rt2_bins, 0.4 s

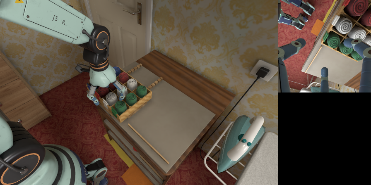R 276 108 210, 0 0 -100, 99 17 0, 90, tips 0 -53 147, 46 27 147, -46 27 147. Base. Camera 169 -284 684, 35 54 -77, 83 -56 -1

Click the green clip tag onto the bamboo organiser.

1 128 128 128 128 128 128 93 128 128 128 128 128 128 128 128 128 128 128 128
